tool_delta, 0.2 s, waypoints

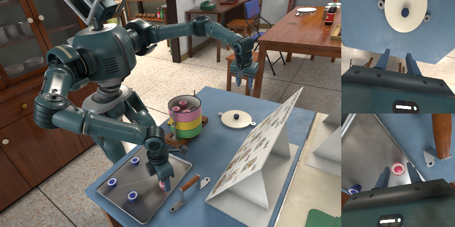R -93 635 487, 1 100 0, 46 -1 -89, 47. L 293 504 902, 16 97 20, -80 0 60, 44. Base. Camera 667, -6 57 82, 99 11 0

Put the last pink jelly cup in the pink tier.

R500500500500500500484 B500500500
